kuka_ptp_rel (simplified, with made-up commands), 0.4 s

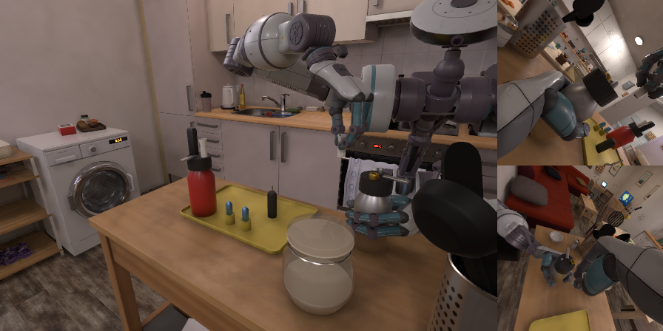R joints 24 108 27 130 114 -56 2, 528 -274 249, 0 -2 -100, 71 71 -2, 2, tips 22 45 153, 30 64 154, 6 70 155. L joints 63 25 -61 128 2 -38 125, 548 -236 82, -2 -100 -8, -100 2 1, 43, tips 22 -22 152, 30 -88 154, 6 -82 153. Torso joints 382. Base. Camera 1152 -271 409, -88 -33 -34, -34 94 -3

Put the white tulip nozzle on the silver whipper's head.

R: PTP_REL {A1 -16.81, A2 6.11, A3 12.29, A4 -8.74, A5 23.62, A6 -7.04, A7 -44.65}
R: GRIP(0.0)
L: GRIP(28.2)
